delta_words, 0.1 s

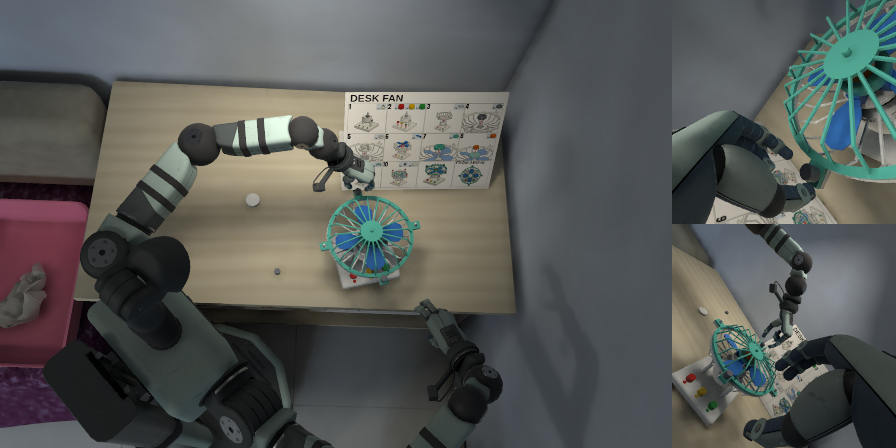R 256 1270 278, -16 92 36, -36 -39 85, 52, tips 13 7 105, 20 72 105, 6 72 105, -8 34 55. L 128 1385 643, 0 100 0, -99 0 10, 17, tips 12 -19 105, 13 -61 106, 6 -36 62, -8 -33 55. Base. Camera 1580, 5 93 37, 100 -5 0

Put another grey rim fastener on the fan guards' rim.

R near 1 close 1t500500500i500500500m500500500r500500499 L left 23 up 14 away 17 ccw 1 open 3t500502500i500498500m500500500r500500500 B500500500
